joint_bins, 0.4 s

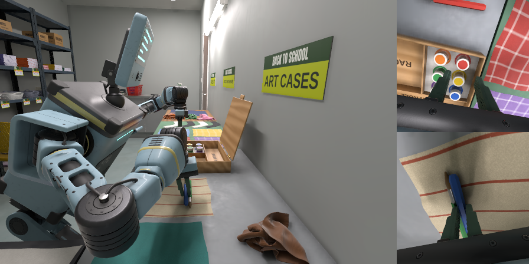R joints 110 45 -69 129 -99 93 164, 440 -141 27, 16 18 -97, -98 -10 -18, 13. L joints 151 77 -90 131 111 -105 62, 363 340 134, 0 0 -100, -10 100 0, 45. Torso joints 274. Base. Camera 502 -790 398, -3 97 -23, 100 3 2

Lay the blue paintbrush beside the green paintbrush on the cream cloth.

128 128 128 128 128 128 128 65 128 128 128 128 128 128 128 104 128 128 128 128
